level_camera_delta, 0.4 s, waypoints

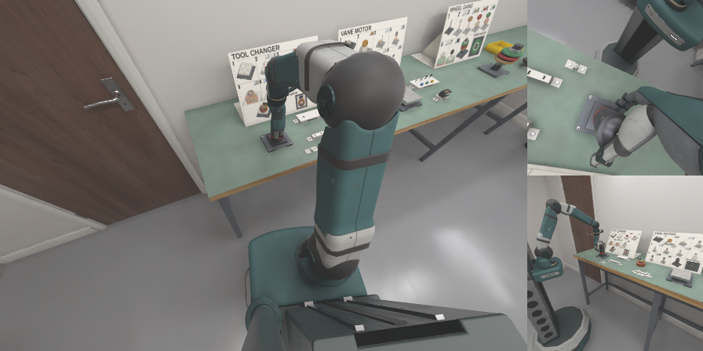R 58 519 566, 0 80 61, 0 61 -80, 83, tips 15 -6 124, 24 92 125, 7 92 125. Base. Camera 1483, 0 85 52, 100 0 0

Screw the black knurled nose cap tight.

R500500500500500500483t500506501i500496500m500497500 B500500500
